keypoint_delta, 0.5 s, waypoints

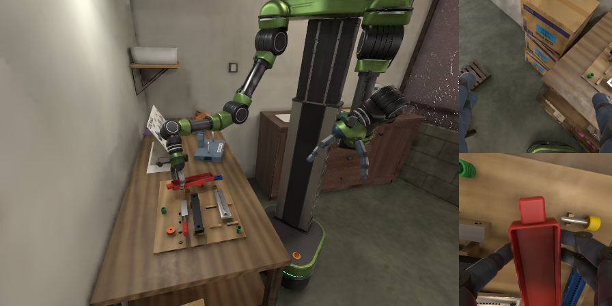R -210 543 765, -1 100 0, -48 0 88, 43, tips 0 -30 144, 12 31 146, -12 31 146. L 322 307 536, -38 77 -51, -80 0 59, 126, tips 0 75 145, 12 -74 147, -12 -74 147. Base. Camera 618, 1 45 89, 100 -2 0

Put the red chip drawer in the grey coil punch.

R527485553509500525496500477t500530488i500473492m500472491 L500498500 B500500500
